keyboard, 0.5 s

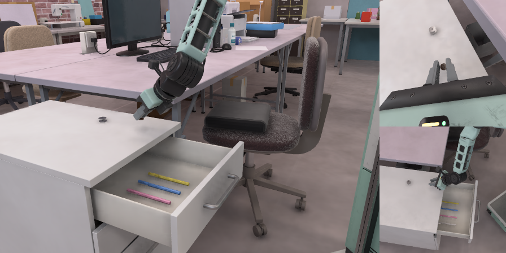R -150 305 905, -61 67 43, 58 0 82, 17. Camera 970, 0 36 93, 100 1 0

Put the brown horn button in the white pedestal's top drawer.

> d90 f12 s37 k3 e10 l3 x2
